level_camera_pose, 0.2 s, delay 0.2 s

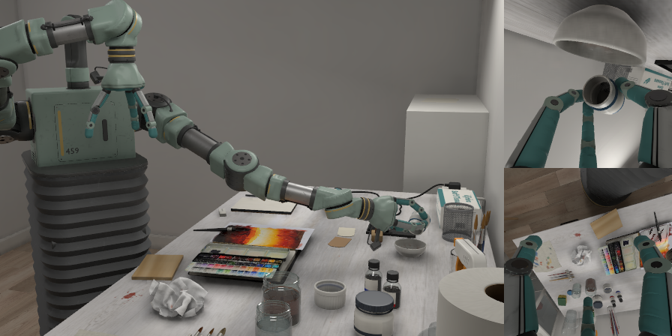R -288 179 1263, 0 100 0, 89 0 45, 142, tips 0 -82 147, 71 41 147, -71 41 147. L 446 460 1439, 96 25 14, -27 66 70, 34, tips 0 53 147, 9 -4 147, -10 -6 147. Camera 552, 0 21 98, 100 1 0
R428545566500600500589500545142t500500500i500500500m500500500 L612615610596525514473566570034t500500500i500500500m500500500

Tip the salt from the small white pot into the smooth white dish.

L610614607599514509485547587019t500489499i500502500m501510497
